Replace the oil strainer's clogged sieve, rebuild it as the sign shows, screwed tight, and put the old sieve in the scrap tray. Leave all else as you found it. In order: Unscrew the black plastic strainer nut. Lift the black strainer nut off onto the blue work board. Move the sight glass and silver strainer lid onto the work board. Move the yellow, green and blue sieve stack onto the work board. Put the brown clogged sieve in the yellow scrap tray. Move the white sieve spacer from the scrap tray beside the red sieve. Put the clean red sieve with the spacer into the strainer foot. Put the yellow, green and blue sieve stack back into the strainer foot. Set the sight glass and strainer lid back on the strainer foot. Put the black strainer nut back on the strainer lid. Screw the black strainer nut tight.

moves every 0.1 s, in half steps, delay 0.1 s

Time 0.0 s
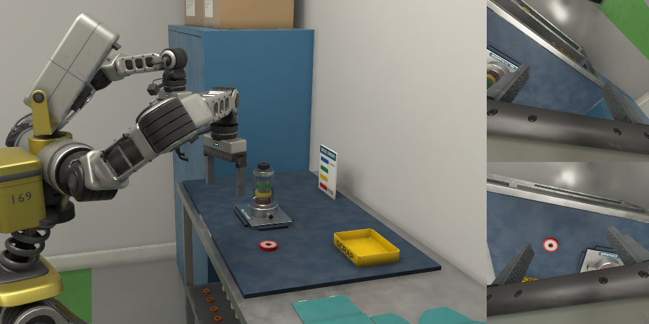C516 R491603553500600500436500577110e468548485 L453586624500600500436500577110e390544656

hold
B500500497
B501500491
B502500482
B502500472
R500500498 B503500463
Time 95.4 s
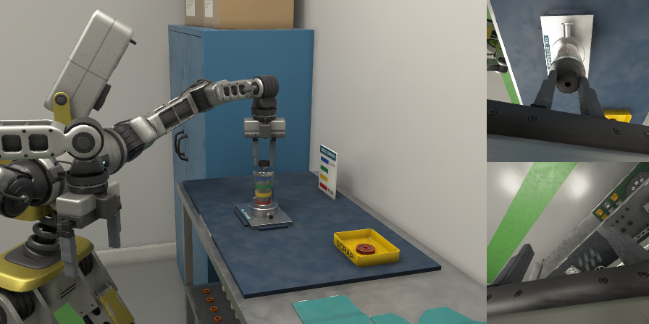C516 R438603458500600500536500593110e367548444 L517603603500600500600500501032e471562657

L500502500500508500500
hold
hold
L500504500500546500500e498498501
L500504500500592500500
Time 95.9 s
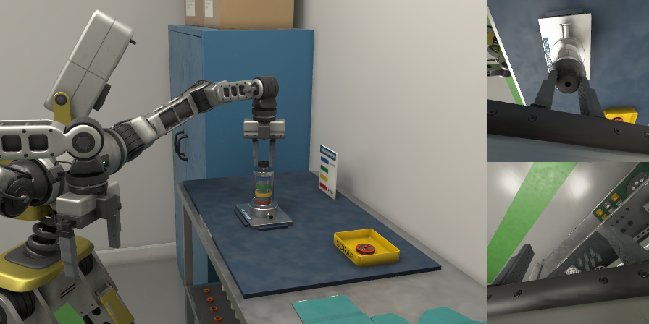C516 R438603458500600500536500593110e367548444 L517603603500600500600500492032e471562657

L500504500500610500500
L500504500500612500500
L500504500500612500500
L500504500500610500500e500504502
L500504500500610500500
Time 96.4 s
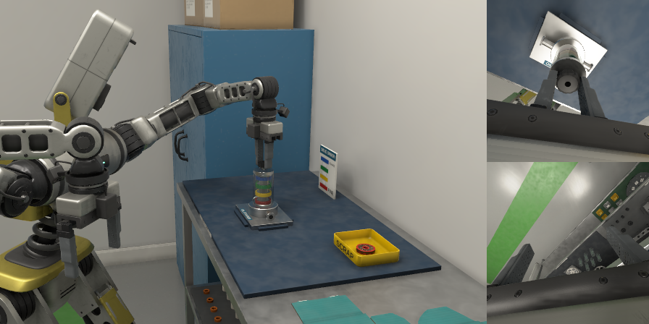C516 R438603458500600500536500593110e367548444 L517603603500600500545500411032e472564657

L500504500500612500500
L500504500500612500500
L500504500500612500500e502504500
L500504500500612500500
L500504500500612500500
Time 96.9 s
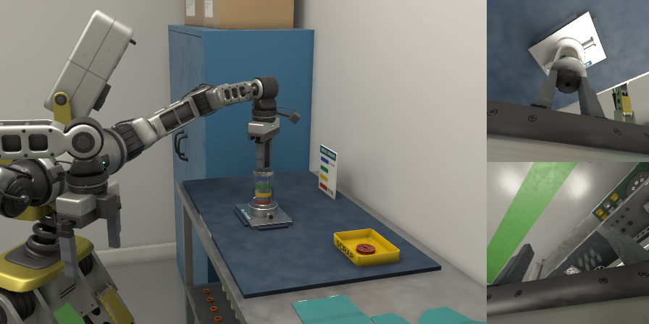C516 R438603458500600500536500593110e367548444 L517603603500600500438500422032e472566657

L500504500500610500500
L500504500500610500500
L500504500500612500500e500502500
L500504500500612500500
L502504500500612500500
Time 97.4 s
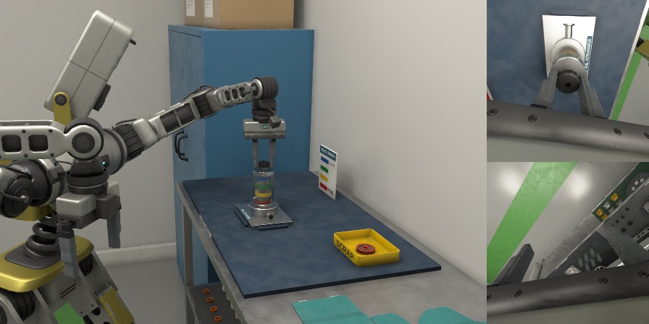C516 R438603458500600500536500593110e367549444 L517603603500600500401500513032e473567657

L502504500500612500500
L502504500500612500500
L502504500502612500500e502502499
L502504500500610500500
L502504500500610500500
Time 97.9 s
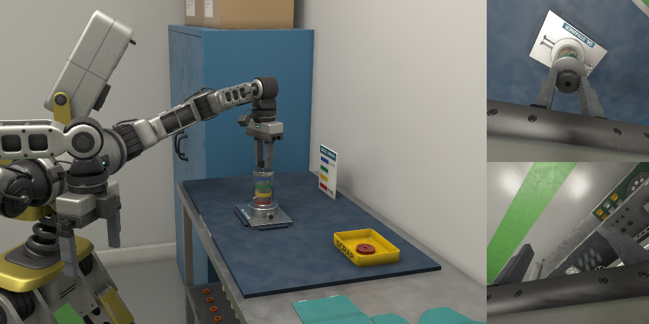C516 R438603458500600500536500593110e367549444 L517603603500600500452500588032e473569657

L502504500500612498500
L502504500500612498500e500500500
L502504500500610500500
L502504500500604500500
L502504500500566498500
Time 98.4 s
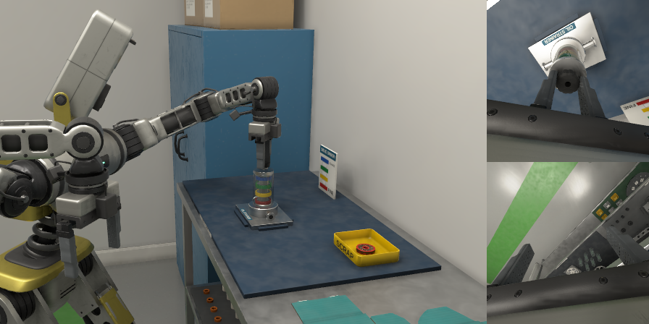C516 R438603458500600500536500593110e367549444 L517603603500600500558500582032e474570657

hold
L502504500500504500500
hold
hold
L502504500500454500522
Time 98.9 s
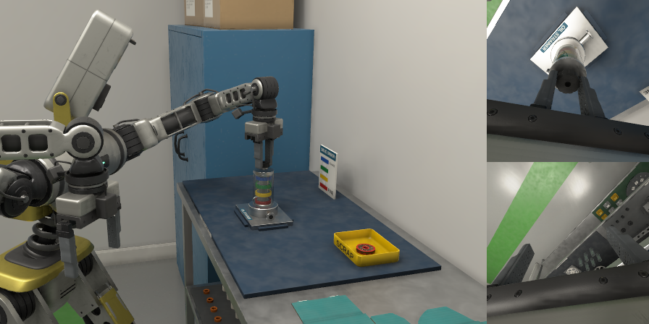C516 R438603458500600500536500593110e367549444 L517603603500600500566500575032e474571657

L502504500500406500500
L500502500500390500500e495492503
L498500500500390500500
L500500500500390500500
L502500500500388500500
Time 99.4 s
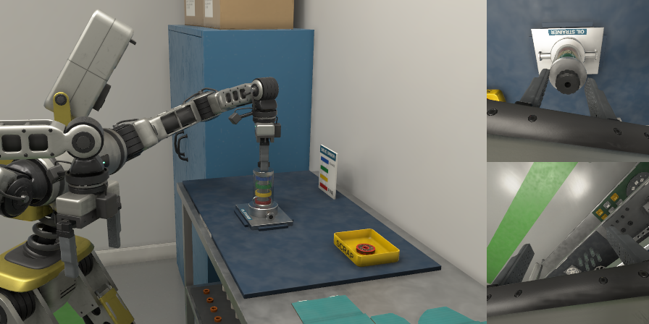C516 R438603458500600500536500593110e367548444 L517604603500600500477500597054e473570657

L500500500500388500500e496490501
L498500500500390500500
L500500500500390500500
L500500500500390500500
L500500500500390500500
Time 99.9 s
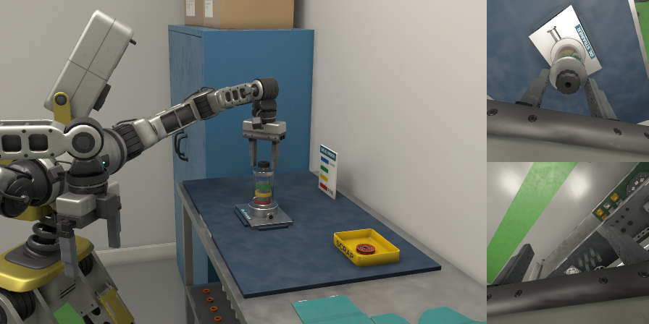C516 R438603458500600500536500593110e367548444 L517604603500600500408500539054e473568657

L500500500500390500500e499490498
L500500500500388500500
L500500500500388500500
L500502500500390500500
L500500500500390500500e496490501
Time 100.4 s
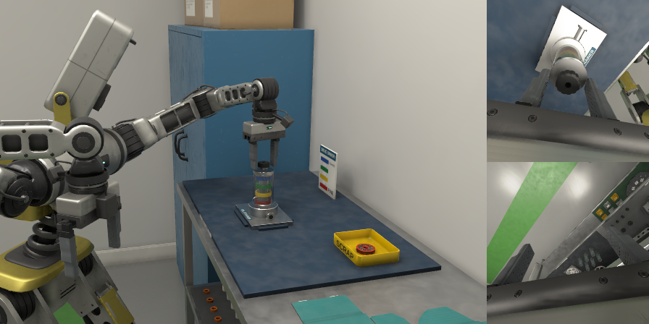C516 R438603458500600500536500593110e367548444 L517604603500600500420500440054e473567657

L500500500500390500500
L500500498500390500500
L500500500500388500500
L500500500500388500500e496492501
L500500500500390500500
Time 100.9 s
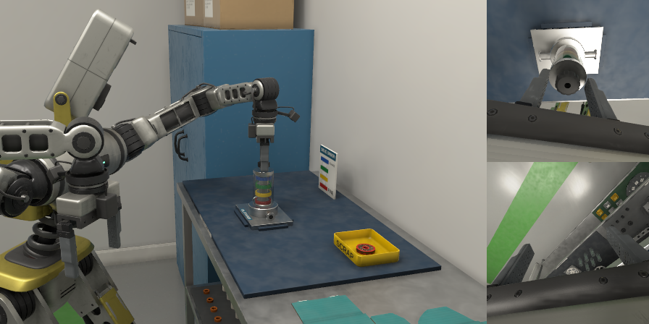C516 R438603458500600500536500593110e367548444 L517604603500600500522500402054e472565657

L500500500500390500500
L500500500500390500500
L500500500500390500500e494488499
L500500500500388500500
L500500500500396500460
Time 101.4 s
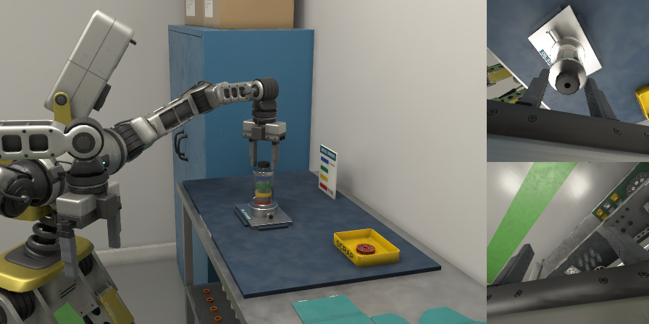C516 R438603458500600500536500593110e367549444 L517604603500600500591500459054e471563657

L500500500500432500460
L500500500500480500460
L500500500500540500490
L500500500500586500490
L500500500500606500490e502502500
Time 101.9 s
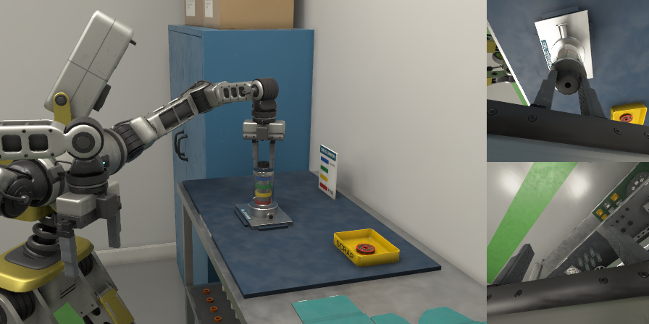C516 R438603458500600500536500593110e367549444 L517604603500600500597500476032e471563657

L500500500500612500500
L500500500500612500500
L500500500500612500500
L500500500500612500500
L500500500500612500500e500502500
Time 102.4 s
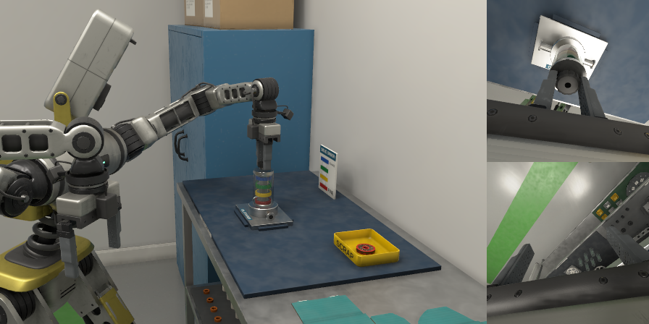C516 R438603458500600500536500593110e367548444 L517604603500600500529500404032e472565657

L500500500500610500500
L500500500500610500500
L500500500500612500500
L500500500500612500500e502504500
L500500500500612500500
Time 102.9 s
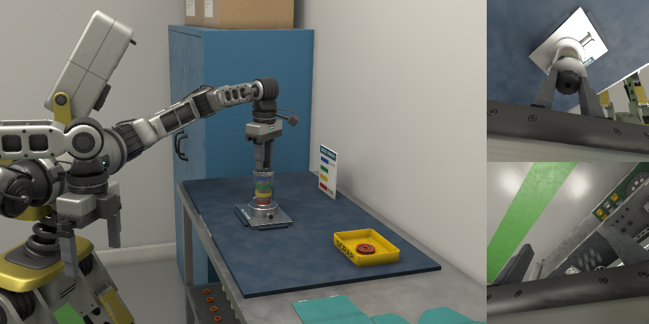C516 R438603458500600500536500593110e367548444 L517604603499600500425500434032e472567657

L502500500500612500500
L502500500500612500500
L500500500500610500500e497502503
L500500500500610500500
L500500500500612500500
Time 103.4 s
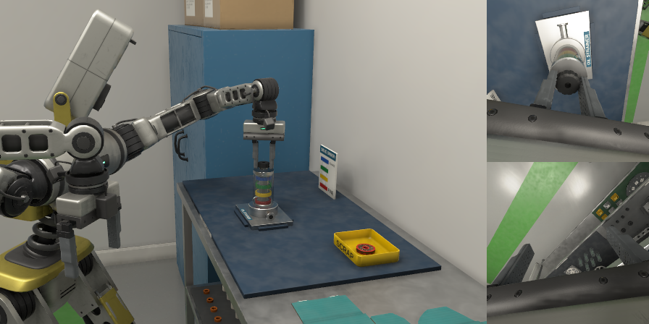C516 R438603458500600500536500593110e367548444 L517604603500600500402500522032e473568657

L502500500500612500500
L502500500500612500500e500500500
L502500500500612500500
L502500500500612500500
L500500500500610500500
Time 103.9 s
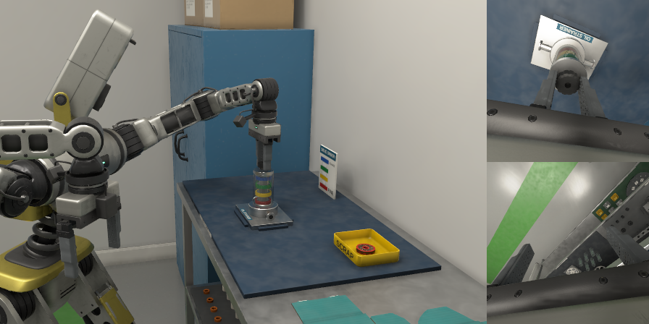C516 R438603458500600500536500593110e367548444 L517604603500600500471500596032e473569657

L500500500500610500500
L502500500500612500500e500500500
L502500500500604500500
L502500500500564500500
L500500500500524500500
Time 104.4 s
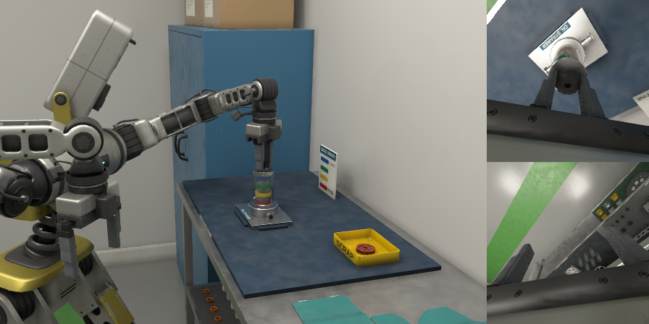C516 R438603458500600500536500593110e367548444 L517604603500600500564500576032e474571657

hold
hold
L502500500500454500522
L502500500500406500500
L500500500500390500500
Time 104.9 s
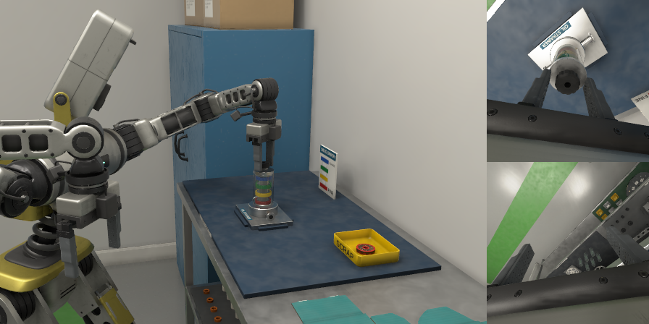C516 R438603458500600500536500593110e367548444 L517604603500600500547500588054e474571657

L498500500500390500500e496490501
L500500500500390500500
L500500500500390500500
L500500500498388500500
L500500500498388500500
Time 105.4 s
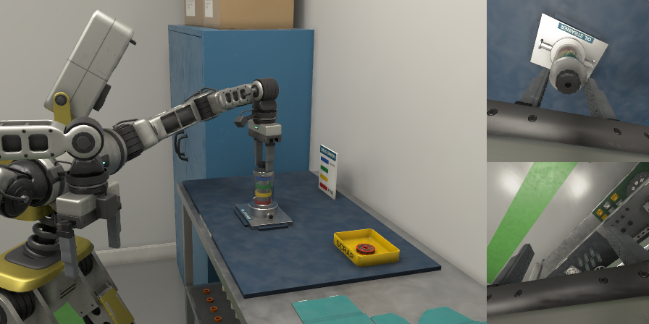C516 R438603458500600500536500593110e367549444 L517604603500600500439500579054e473569657

L500500500500390500500e496490501
L500500500500390500500
L500498500500390500500
L500500500500390500500
L500500500500388500500e498492500
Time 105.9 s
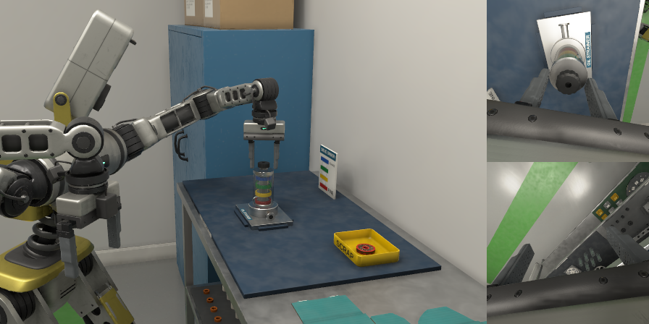C516 R438603458500600500536500593110e367549444 L517604603500600500401500488054e473568657

L500500500500388500500
L500500500500390500500
L500500500500390500500
L500500498498390500500e496492501
L500500498498390500500
